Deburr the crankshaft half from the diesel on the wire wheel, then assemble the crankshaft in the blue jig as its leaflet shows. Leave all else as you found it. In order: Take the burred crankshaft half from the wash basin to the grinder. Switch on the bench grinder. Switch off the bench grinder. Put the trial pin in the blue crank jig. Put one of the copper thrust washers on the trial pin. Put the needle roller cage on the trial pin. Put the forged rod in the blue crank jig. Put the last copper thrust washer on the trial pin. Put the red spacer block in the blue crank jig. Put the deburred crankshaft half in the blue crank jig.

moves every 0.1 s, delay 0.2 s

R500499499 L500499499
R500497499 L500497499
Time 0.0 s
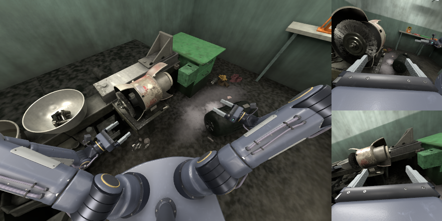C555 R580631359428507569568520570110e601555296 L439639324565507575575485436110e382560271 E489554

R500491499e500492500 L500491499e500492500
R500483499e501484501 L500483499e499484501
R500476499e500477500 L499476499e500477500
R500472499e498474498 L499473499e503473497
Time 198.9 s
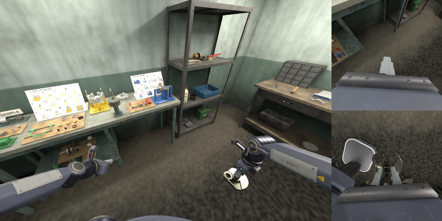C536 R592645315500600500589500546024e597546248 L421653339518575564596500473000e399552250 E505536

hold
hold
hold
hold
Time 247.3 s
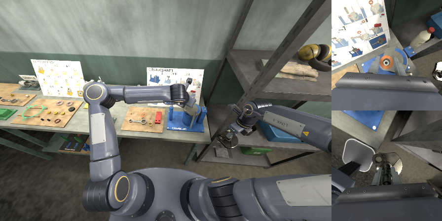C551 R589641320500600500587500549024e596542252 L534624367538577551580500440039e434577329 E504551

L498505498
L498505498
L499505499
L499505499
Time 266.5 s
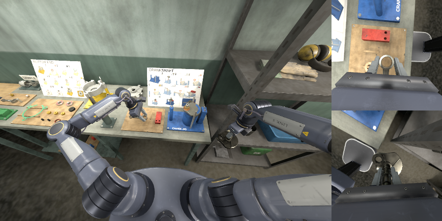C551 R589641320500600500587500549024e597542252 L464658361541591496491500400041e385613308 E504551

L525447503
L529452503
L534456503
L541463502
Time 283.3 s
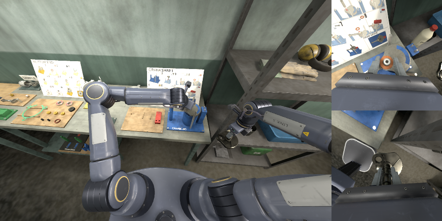C551 R589641320500600500587500549024e597542252 L534630367538578551580500440039e434576329 E504551

L497493496
L494482492
L485476490498499501505e489489491
L475477490495496502500e484490490
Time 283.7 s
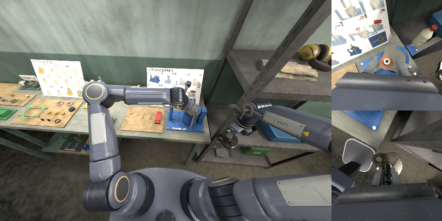C551 R589641320500600500587500549024e597542252 L533628366538578550580500440053e434576329 E504551

L465485494491493503500
L458494499489490504500
L454502502487489505500
L454504502486488506500
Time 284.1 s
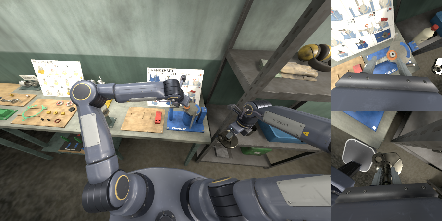C551 R589641320500600500587500549024e597542252 L523621363532583546584497446058e428571325 E504551

L454504502486488506500e484502494
L453504503486488506500
L456508503486489505500
L461514504486489505500
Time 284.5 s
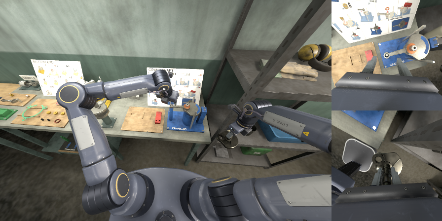C551 R589641320500600500587500549024e597542252 L504622365519593533592495462058e420570321 E504551

L468525505486488506500
L477536508486488506500
L485545509487490505500e508526519
L490550510489491504500e510530520
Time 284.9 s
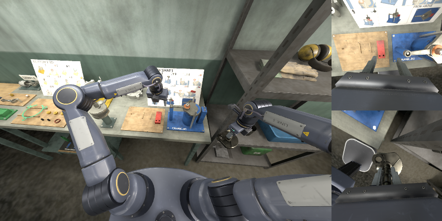C551 R589641320500600500587500549024e597542252 L489630367507599515598496478058e416572320 E504551

L494547508492492504500e510528517
L497542505495495503500
L498533501498498501500
L499526499
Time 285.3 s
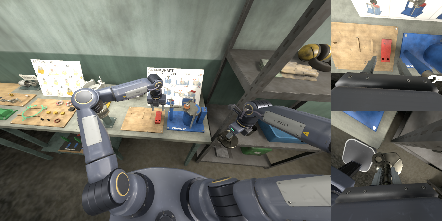C551 R589641320500600500587500549024e597542252 L486649371500600501600500491058e419583327 E504551

L499517499
L499508499500500500500
hold
L499499499
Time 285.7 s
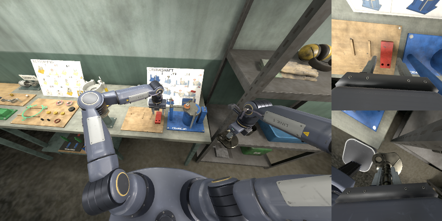C551 R589641320500600500587500549024e597542252 L486659371500600500600500492058e420589330 E504551

hold
hold
hold
L499508500
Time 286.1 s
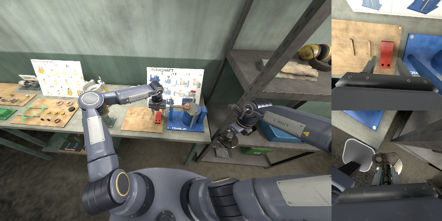C551 R589641320500600500587500549024e597542252 L486660371500600500600500492058e420589330 E504551

L498518500
L498522500
L499520499
L499517499501499500500
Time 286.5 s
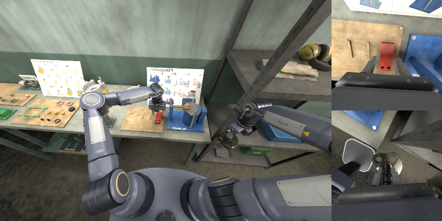C551 R589641320500600500587500549024e597542252 L485664371500600499600500492058e420590330 E504551

L499513499
hold
L499502499
hold
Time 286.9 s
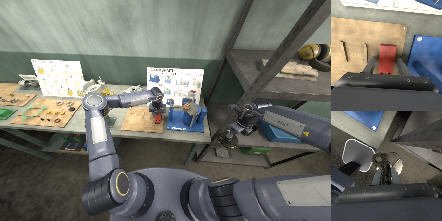C551 R589641320500600500587500549024e597542252 L485671371500600500600500493058e420594331 E504551

L499499499500500500474
hold
hold
hold
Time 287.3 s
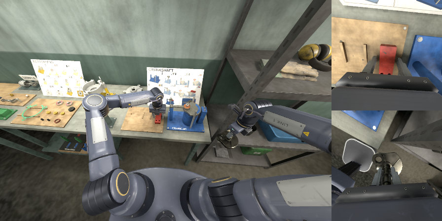C551 R589641320500600500587500549024e597542252 L485671371500600500600500493058e420594331 E504551

hold
hold
hold
L499499499500500500490
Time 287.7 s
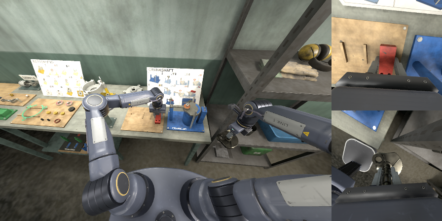C551 R589641320500600500587500549024e597542252 L485671371500600500600500493040e420594331 E504551

hold
hold
hold
hold
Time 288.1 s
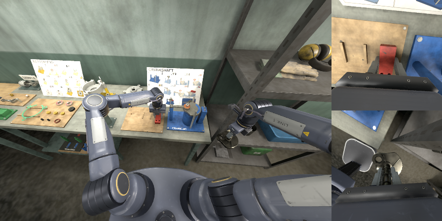C551 R589641320500600500587500549024e597542252 L485671371500600500600500493040e420594331 E504551

hold
hold
L500487499
L500475499e499493498
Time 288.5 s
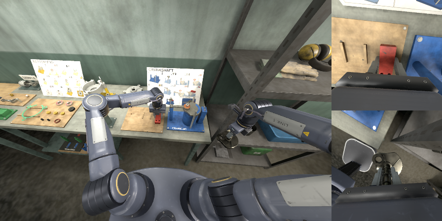C551 R589641320500600500587500549024e597542252 L485671371500600500600500493039e420594331 E504551

L501466499500495499500e500488497
L501466498500488499500
L502468498500484500500
L502469498500482500500
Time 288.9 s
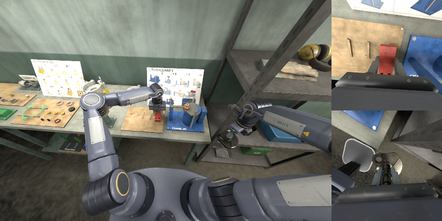C551 R589641320500600500587500549024e597542252 L486662371500600500600500497039e420591330 E504551

L501471498500481500500
L501472498500481500500
L501471498500480500500
L501471498500480500500
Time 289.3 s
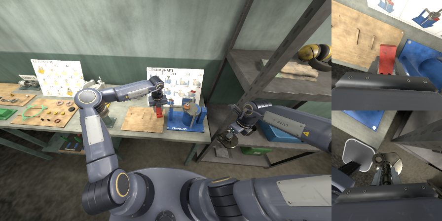C551 R589641320500600500587500549024e597542252 L487650371500600500597500523039e421584328 E504551

L501471498500481500500
L501472498500481500500
L503472498500481500500
L505473497500481500500e508490497
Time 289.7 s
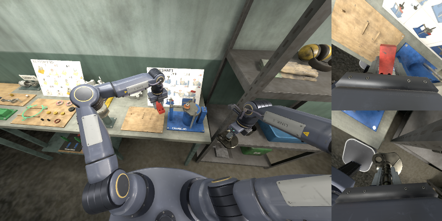C551 R589641320500600500587500549024e597542252 L487639371500600500587500549039e423577326 E504551

L511476497500481500500
L518479497500481500500
L529482496500482500500
L539485494501482500500
